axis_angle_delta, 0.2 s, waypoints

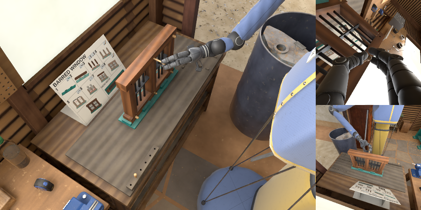R 649 -183 327, 73 67 -12, -32 50 81, 2, tips 0 -12 177, 15 8 177, -15 16 179. Base. Camera 345 605 1239, 22 -51 -83, -91 -41 0

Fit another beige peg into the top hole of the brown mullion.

position: 0.4 -0.1 0.1; rotation: -0.95 -0.32 0.04 0.4; gripper: 0.0; thumb: 0.0 0.4 -0.1; index: 0.0 0.0 0.0; middle: 0.0 -0.7 -0.2
base: 0.0 0.0 0.0
